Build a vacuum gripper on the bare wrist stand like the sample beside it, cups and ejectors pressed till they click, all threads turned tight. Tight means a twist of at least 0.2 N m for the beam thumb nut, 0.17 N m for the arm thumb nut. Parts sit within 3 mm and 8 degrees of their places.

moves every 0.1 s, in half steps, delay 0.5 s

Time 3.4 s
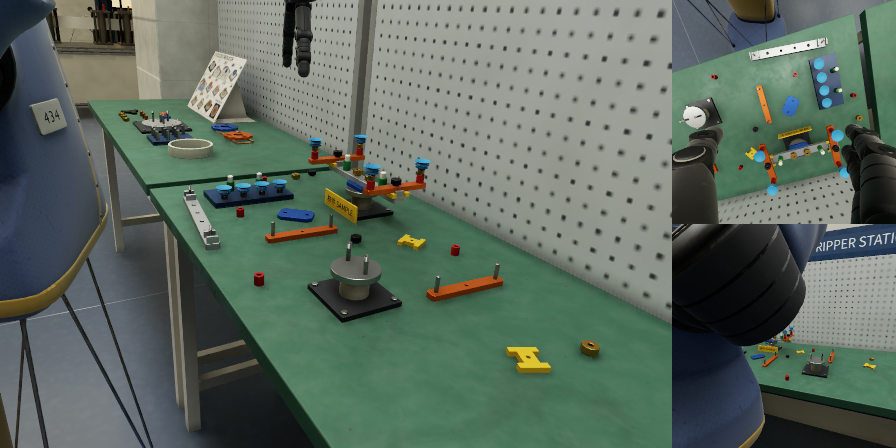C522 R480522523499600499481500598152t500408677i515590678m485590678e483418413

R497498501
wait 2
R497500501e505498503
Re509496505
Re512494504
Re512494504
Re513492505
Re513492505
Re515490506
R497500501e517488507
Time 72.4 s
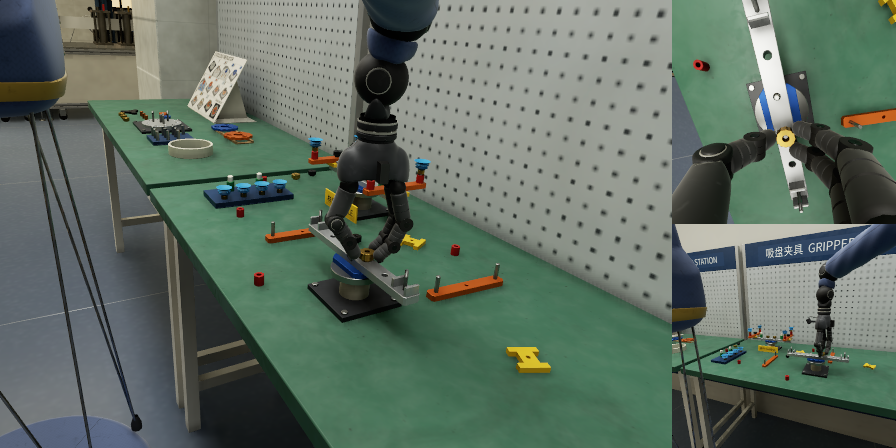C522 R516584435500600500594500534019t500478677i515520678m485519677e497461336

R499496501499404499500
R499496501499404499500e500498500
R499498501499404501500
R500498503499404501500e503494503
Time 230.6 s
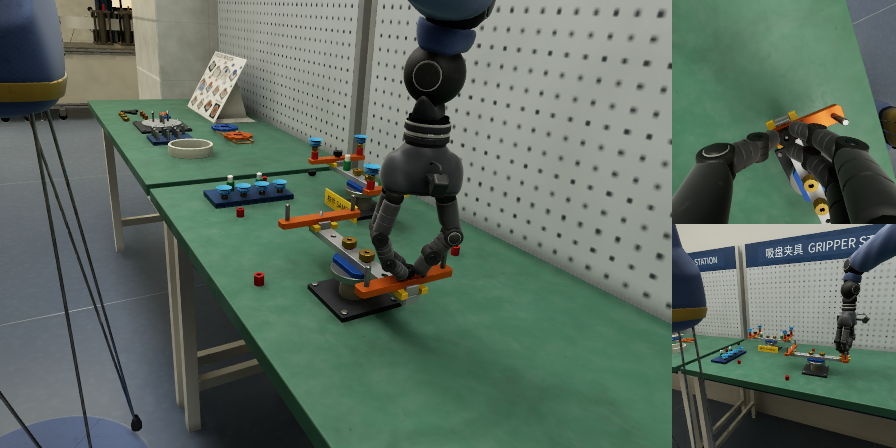C522 R531580414500600500400500503008t500483676i515515677m485513677e485463322

R497494503501536499500
hold
R497494503500502500500
hold
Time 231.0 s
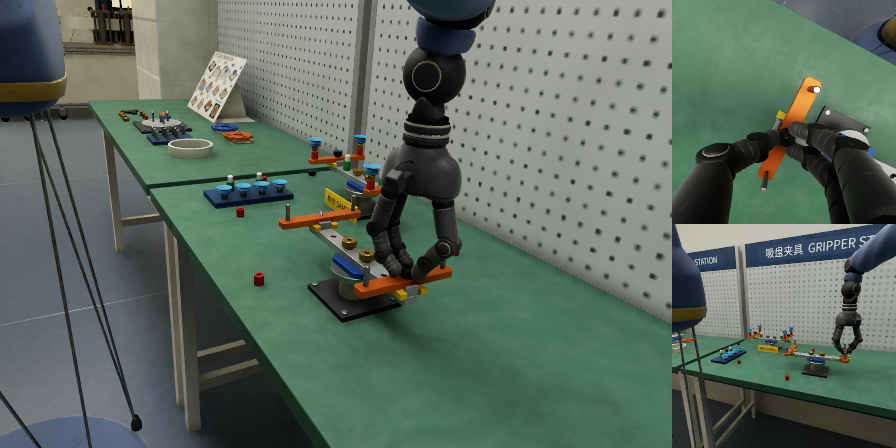C522 R530580413500600500426500567008t500483676i515515677m485513677e484464321

R497494503499502499500
R497494503499516499500
R496494501500536500500
R496494501501562499500
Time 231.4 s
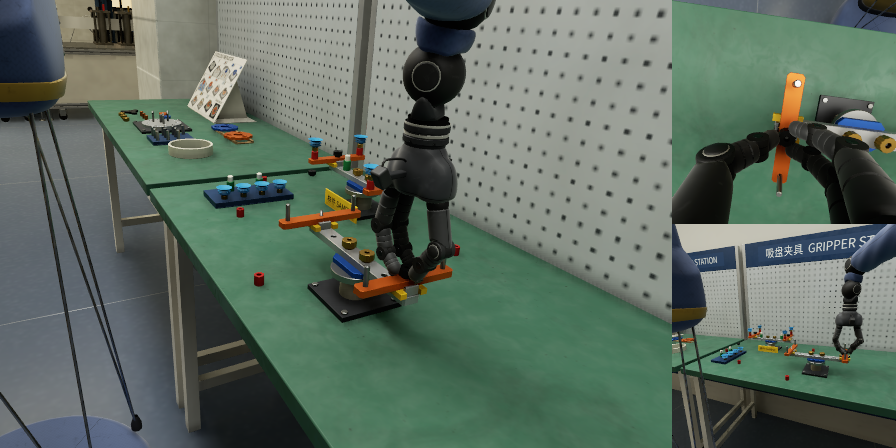C522 R530580413500600500443500582008t500483676i515515677m485513677e483464321

R496494501501582499500
R496494501500584500500e499500499
R496494501500578500500
R497494503500564500500
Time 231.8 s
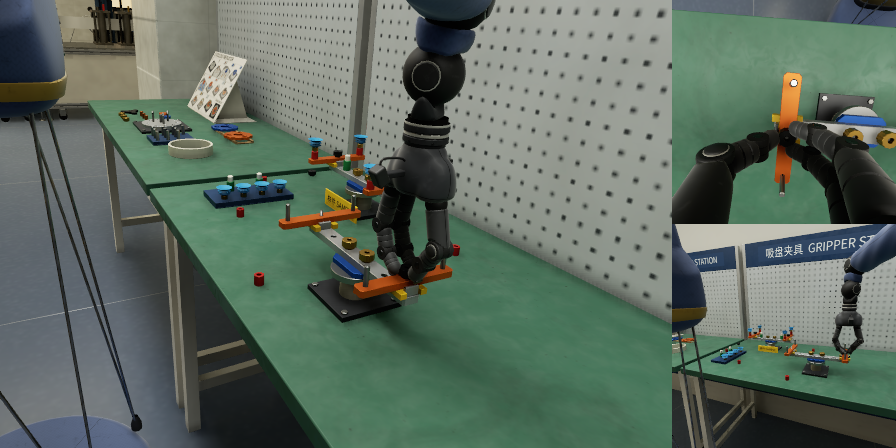C522 R530580413500600500451500587008t500483676i515515677m485513677e484464321

R497494503500546500500
R499494501499526499500
hold
R499494501500504500500
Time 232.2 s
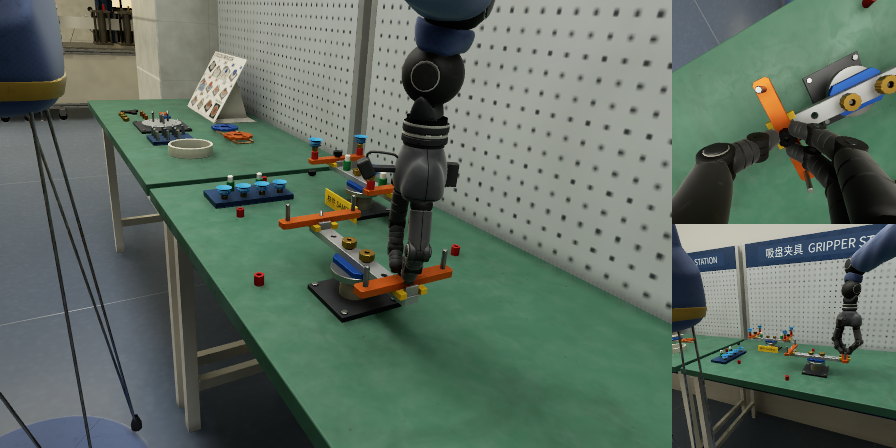C522 R530580412500600500506500600008t500483676i515514677m485514677e483465321

hold
hold
R499494501500518500500
R497494503501538499500i500471485m500467482
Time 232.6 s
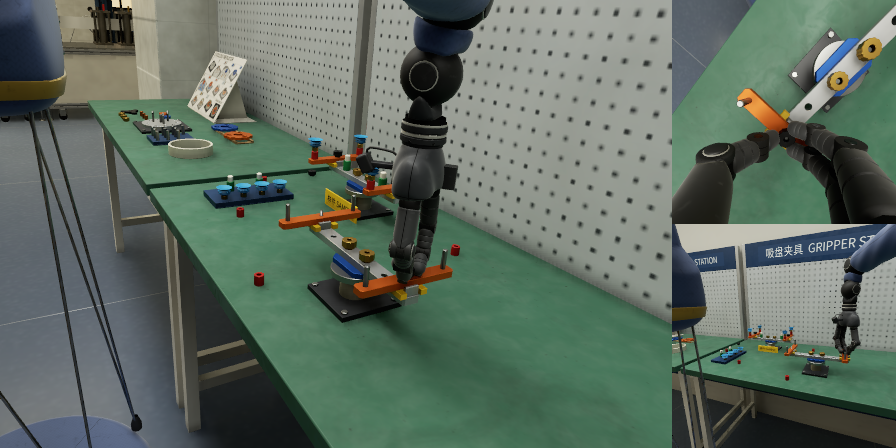C522 R529580413500600499534500594008t500483676i515514677m485514677e483465321

R497494503501548499500
R499494501500550500500e501496501
R499494501500536500500
hold
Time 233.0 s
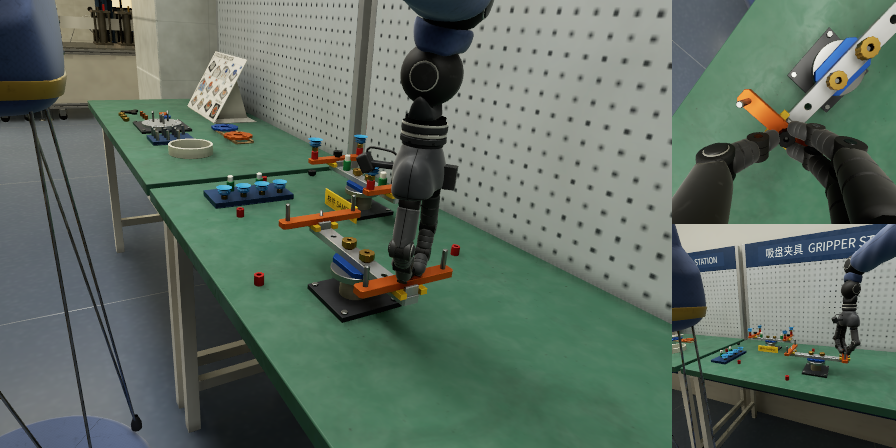C522 R529580413500600500537500593008t500483676i515514677m485514677e483465321

hold
Rt500536479i500476488m500470485
Rt500516493i500490496m500487495
R499492501t500499500i500501500m500501500
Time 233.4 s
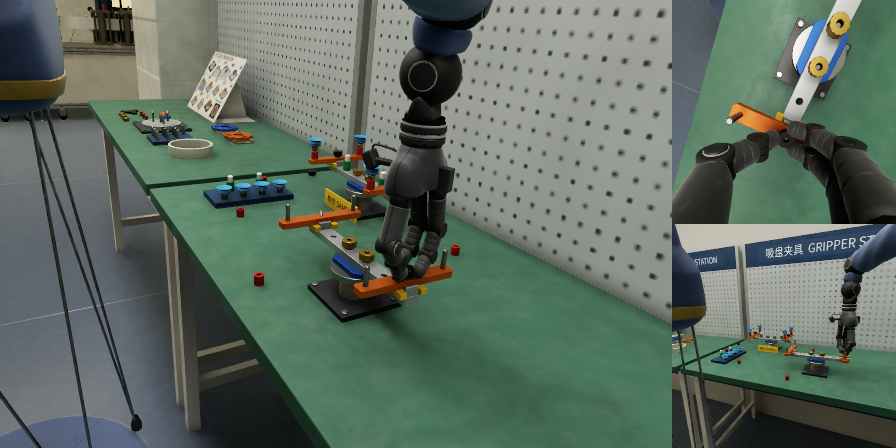C522 R529580413500600500565500576008t500483676i515513677m485515678e483465320

R499488501t500498500i500502500m500501500
R498468504499500499500t500498500i500502500m500502500
R494452514499494499500t500498499i500503499m500503499
R485460548499480501500t500494500i500508500m500508500
R478476584499464501500t500494500i500508501
R477486610499454501500i500506501e562506568
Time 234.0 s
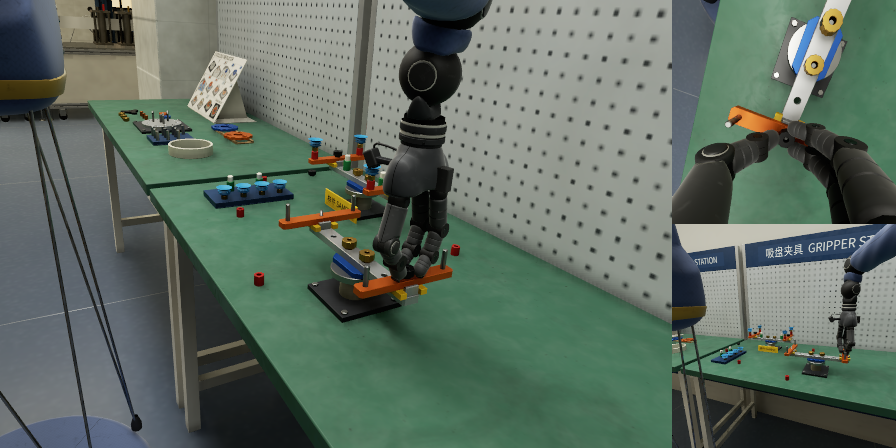C522 R529580413500600500567500574011t500482676i515514677m485516678e483465320

R474488621500448500500t500498500i500503501e567504582
R473484622500446500500m500501500e567506591
R470484622500446500500i500501500e563506592
R469486621500446500500i500501500e560506598
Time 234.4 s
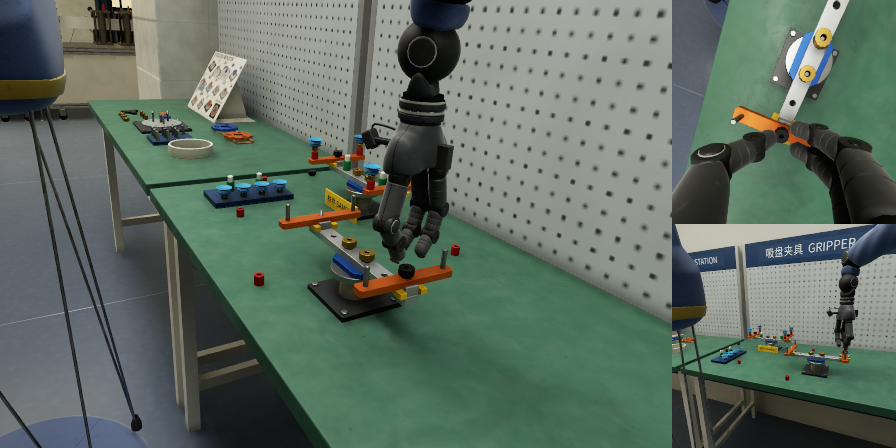C522 R528573417501600500562500578019t500478676i515519677m485520678e485464323

R470486622500446500500e557502603
R472486624500448500500e554494609
R472484624500448500500e550490616
R472484621500446500500e542492617
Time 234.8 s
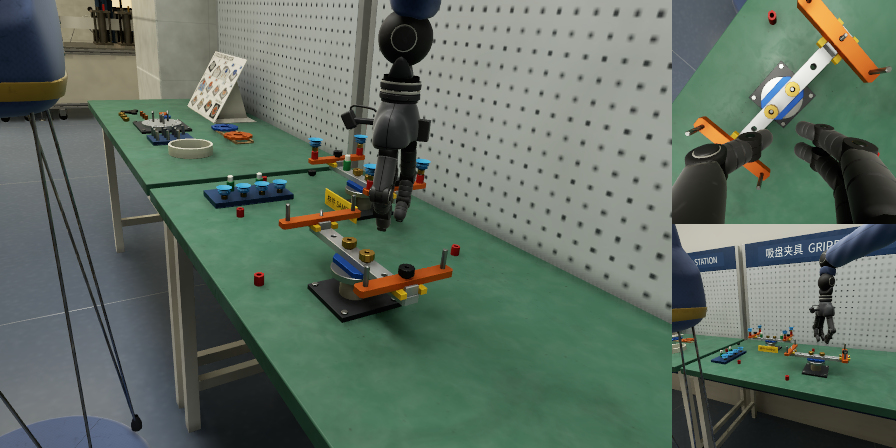C522 R523570443500600500528500596028t500474676i515524678m485525678e500465341

R472484621500446500500e535492613
R470488617500450500500e530470612
R472488612500452500500e525430619
R475484615500450500500e518402626
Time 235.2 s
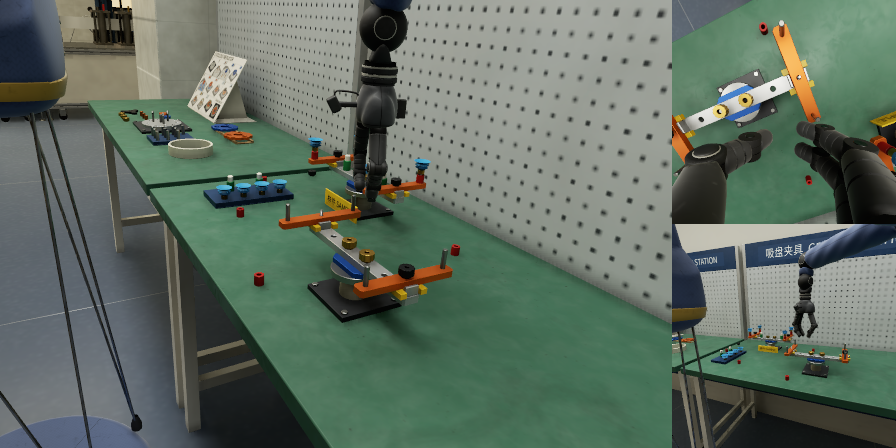C522 R517568469501600500488500599029t500474676i515525678m485525678e513464365

R473484620501448501500e508428628
R472486621503446500500e503468616
R472494621501446499500e499492615
R473494622501448499500e493496617
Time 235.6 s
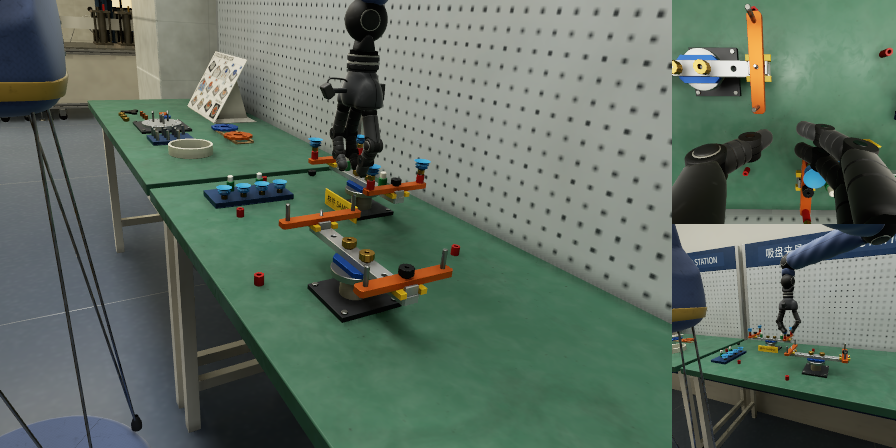C522 R512565495500600499450501587029t500474676i515525678m485525678e522460392

R470496622500448500500e487498620
R470494622500446500500e482498617
R470494622501446499500e475492615
R472496621501446499500e469494615
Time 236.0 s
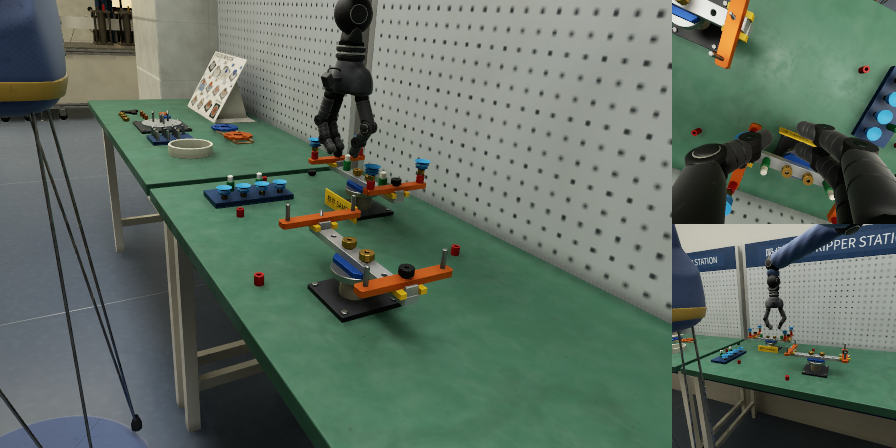C522 R506563521500600499420501560029t500474676i515525678m485525678e524445421

R472496621501446499500e463496615
R472502621501448499500e456498616
R472508618501448499500e451500613
R473530611501450499500e451520605
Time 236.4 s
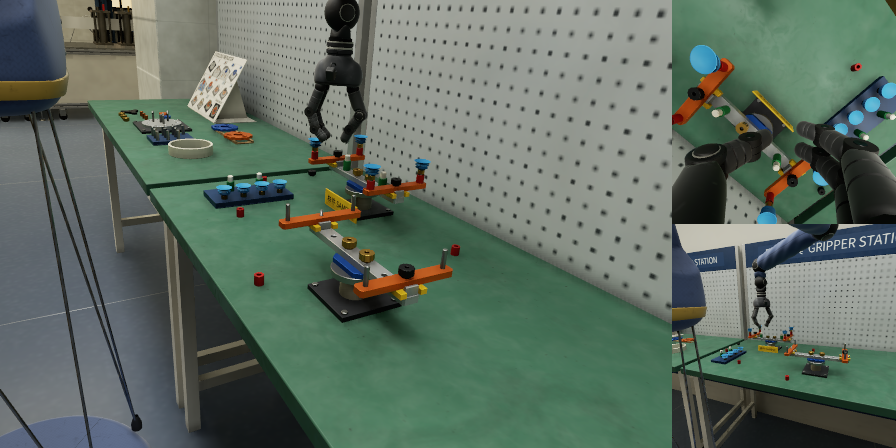C522 R501563548500600499403500524029t500474676i515525678m485525678e521443449

R476558600501456499500e448538602
R478580590501460499500e447550595
R479582589501462499500e444554592
R481578582501464499500
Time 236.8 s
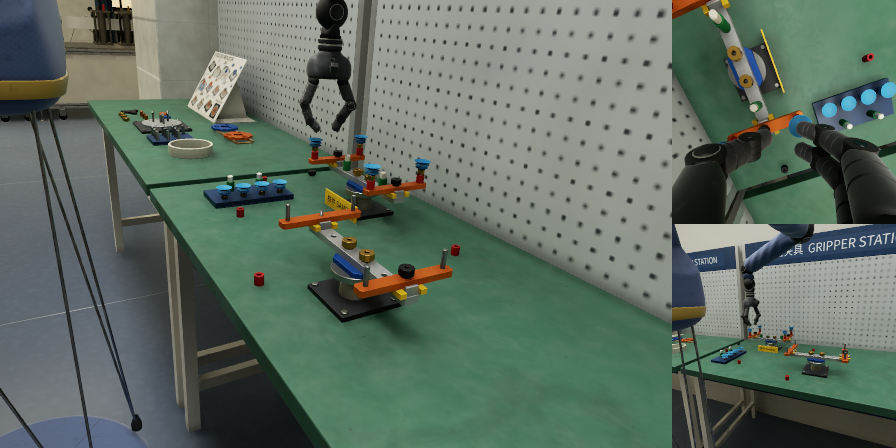C522 R495563575500600499401500483029t500474676i515525678m485525678e513441475

R483572575501466499500e443566574
R486560560503472497500
R488544545503480497500
R495528524501490499500
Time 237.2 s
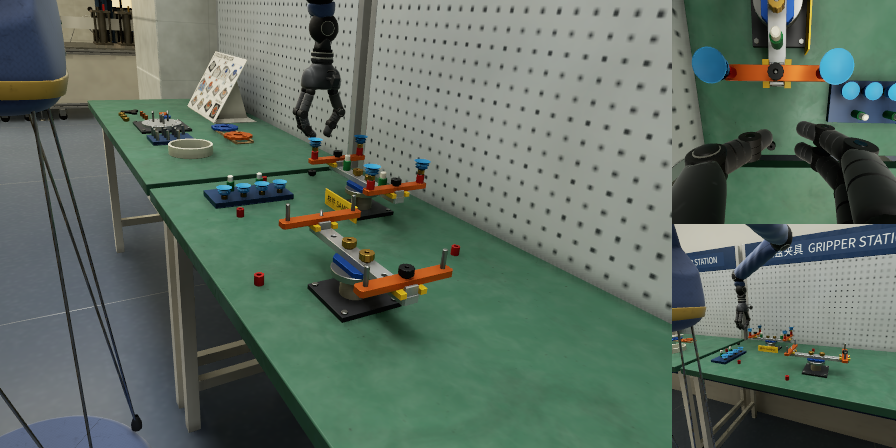C522 R490574598500600499413499450029t500474676i515525678m485525678e501447498

R497524506501496499500
R499516499
R499510499
R499504499
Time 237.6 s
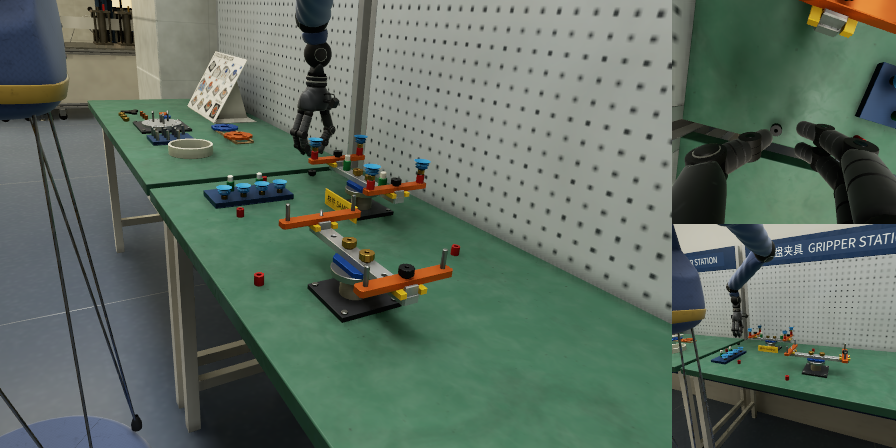C522 R486591614500600499429499430029t500474676i515525678m485525678e488459515

R499500499
hold
R499498499
R499498499
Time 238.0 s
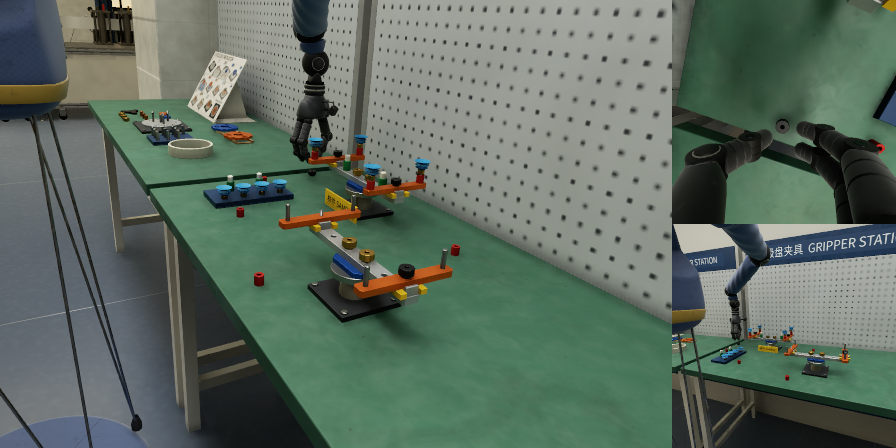C522 R486596618500600499433500426029t500474676i515525678m485525678e484463519

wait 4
R497498497
hold
hold
R501514501
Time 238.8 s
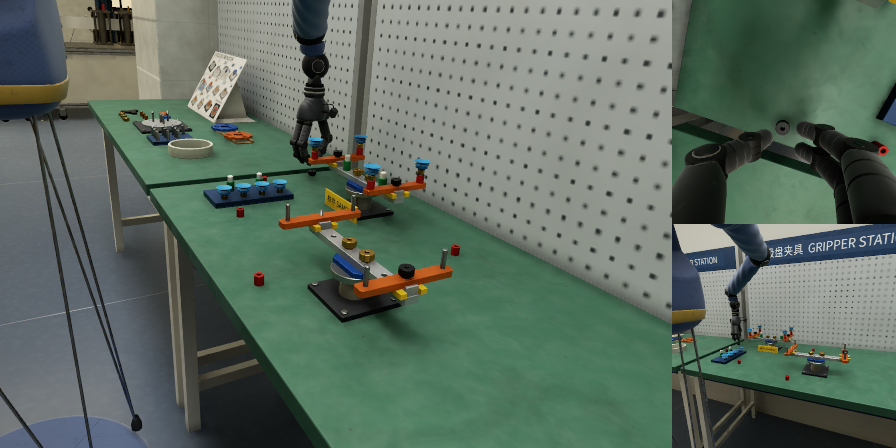C522 R486597618501600500433500426029t500474676i515525678m485525678e485463519

R503528503
R501534501
R500530503
R499524501
R499514499
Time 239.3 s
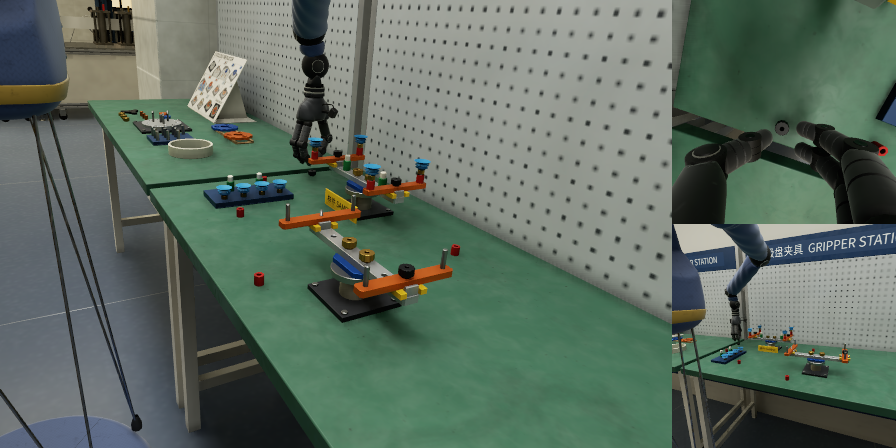C522 R486597618501600500433500426029t500474676i515525678m485525678e485463519

R499508499
R499502499
hold
hold
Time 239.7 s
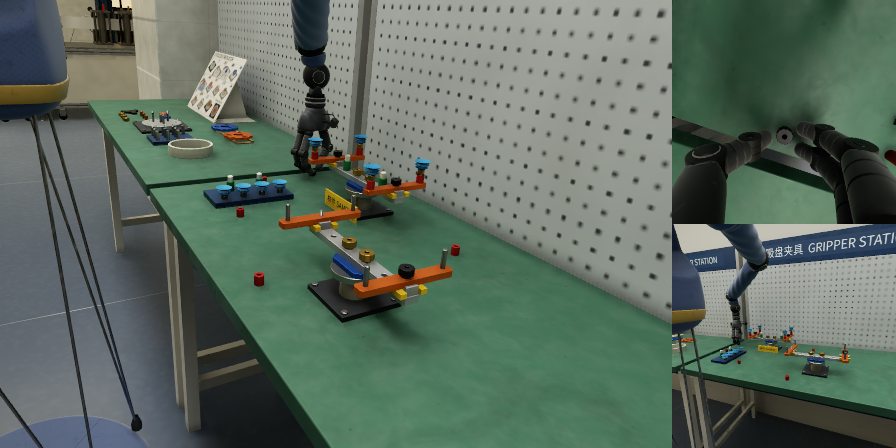C522 R487605618500600499433500426029t500474676i515525678m485525678e483469520

hold
Rt500504500i500495500m500495500
R499498501
Rt500504500i500495500m500495500
Rt500504500i500495500m500495500
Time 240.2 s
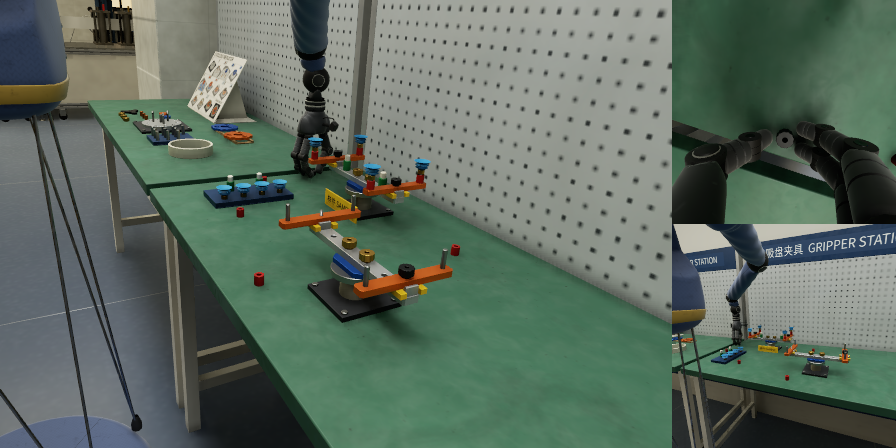C522 R487607618500600500433500426029t500474676i515525678m485525678e482471521

Rt500504500i500495500m500495500
Rt500504500i500495500m500495500
Rt500499500i500495500m500499500
Rt500501499i500499499m500498499
Rt500506498i500497498m500496498
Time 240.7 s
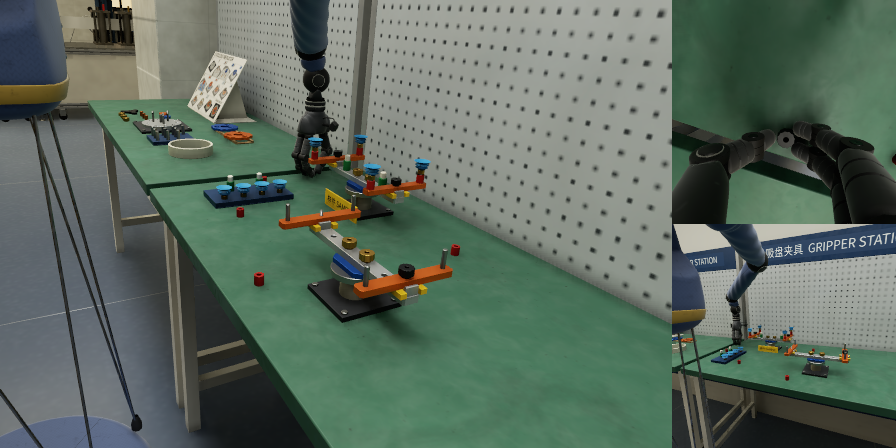C522 R487607619500600500433500426020t500478676i515520678m485520678e482471521

Rt500510497i500495498m500494498
Rt500507498i500496499m500496499
Rm500495498
Ri500495498
